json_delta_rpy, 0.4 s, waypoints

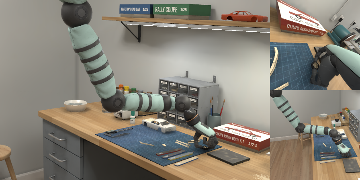R 524 -230 6, 0 0 -100, 64 -77 0, 11, tips 15 28 108, 22 65 109, 5 44 64, -12 41 57, -27 39 52. Base. Camera -735 -1189 581, 64 74 -20, 76 -65 3

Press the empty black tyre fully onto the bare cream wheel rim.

{"arm": {"position": {"x": 0.0, "y": 0.0, "z": -2.0}, "grip": 0.00, "thumb": {"thumb_x": 1.9, "thumb_y": 7.0, "thumb_z": -2.0}, "index": {"index_x": -1.0, "index_y": -6.7, "index_z": -3.1}, "middle": {"middle_x": 0.0, "middle_y": 1.0, "middle_z": -1.5}, "ring": {"ring_x": 0.0, "ring_y": 1.1, "ring_z": -1.2}, "little": {"little_x": 0.2, "little_y": 0.2, "little_z": -0.6}}}
